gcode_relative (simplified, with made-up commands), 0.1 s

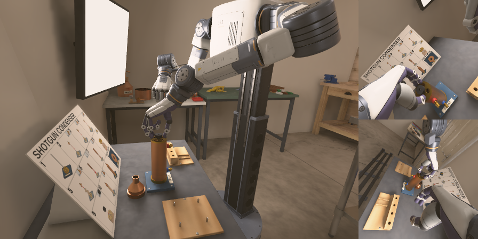R 405 -70 240, 1 0 -100, 62 79 1, 35, tips 15 21 124, 24 71 125, 7 72 125, -10 40 66, -22 39 60. L 532 116 198, -1 1 -100, -81 59 1, 30, tips 15 -24 124, 24 -69 126, 7 -69 125, -10 -40 66, -21 -39 59. Base. Camera 815 694 464, -51 -80 -31, -85 53 3

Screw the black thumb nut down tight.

T2 G91 G1 X0.3 Y0.7 Z0.0 A0.0 B0.1 C11.4 S30.0
